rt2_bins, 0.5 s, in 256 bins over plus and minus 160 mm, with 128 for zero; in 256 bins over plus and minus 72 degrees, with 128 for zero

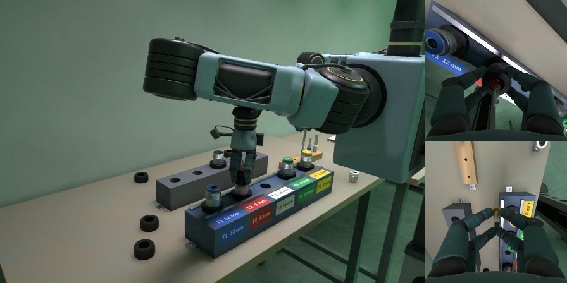R 385 -191 209, 1 -1 -100, -100 1 -1, 8, tips 19 -12 130, 19 13 131, -19 6 128, -19 -5 128. L 334 165 143, 0 0 -100, 56 -83 0, 27, tips 20 22 129, 19 -21 130, -19 -21 130, -19 22 130. Base. Camera -191 751 490, 71 -64 -31, -67 -75 2

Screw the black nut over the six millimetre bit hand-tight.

0 103 156 124 128 128 128 255 128 128 128 128 128 128 128 128 128 128 128 128 128 128 128 127 128 24 228 128 128 128 128 128 128 128 128 128 128 128 128 128 128 128
